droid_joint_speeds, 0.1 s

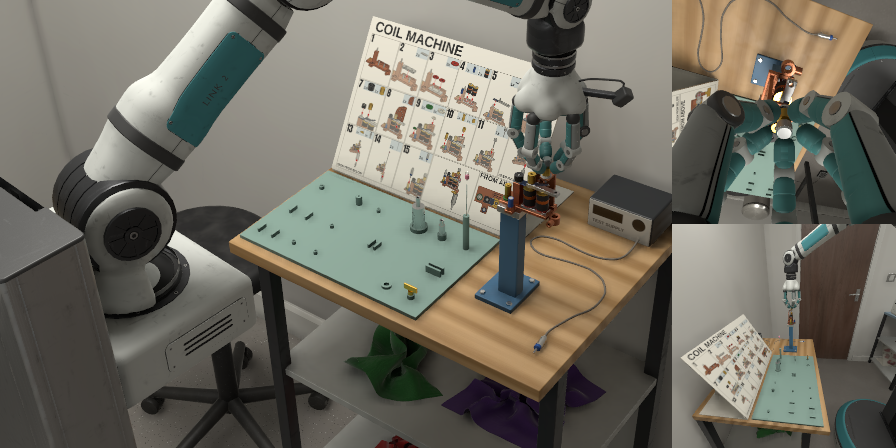R joints 15 41 77 0 62 -165, 676 -166 278, -1 0 -100, -86 50 1, 20, tips 0 -18 147, 18 -6 147, 11 15 146, -10 15 146, -17 -5 146. Torso joints 789. Base. Camera -444 -944 1162, 54 60 -59, 71 -70 -6

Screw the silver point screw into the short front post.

[0.00, 0.00, 0.00, 0.00, 0.00, 0.00, 0.93, 0.000, 0.015, 0.000, -0.015, 0.000, 0.000, -0.010, -0.010, 0.000, 0.005, -0.010, 0.000, 0.011, 0.005, 0.000, 0.000, 0.000, 0.000, 0.00]
